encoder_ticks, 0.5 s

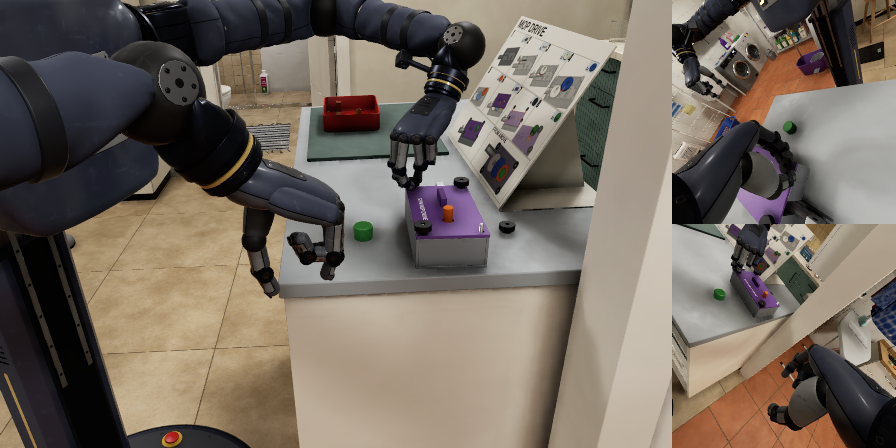R joints 100 54 -95 127 77 -56 32, 452 -107 1005, 0 0 -100, 69 72 0, 27, tips 15 17 124, 15 75 125, 6 43 74, -10 41 66, -21 39 59. L joints 97 63 -104 91 130 -81 -92, 464 296 951, 0 0 -100, 40 92 0, 15, tips 15 -31 124, 23 -60 125, 6 -61 125, -10 -43 56, -22 -42 51. Torso joints 674. Base. Camera 656 -509 1286, -34 83 -45, 93 36 -4
3181,2666,962,3493,2924,1412,2414,27,15,17,124,15,75,125,6,43,74,-10,41,66,-21,39,59,3146,2765,867,3083,3529,1124,1001,15,15,-31,124,23,-60,125,6,-61,125,-10,-43,56,-22,-42,51,674,0,0,2048

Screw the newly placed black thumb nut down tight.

3181,2666,962,3492,2924,1412,2414,27,15,18,124,15,75,125,6,43,73,-10,41,66,-21,38,59,3145,2766,868,3085,3529,1127,1010,16,14,-29,124,23,-61,125,6,-63,125,-10,-43,56,-21,-42,51,674,0,0,2048
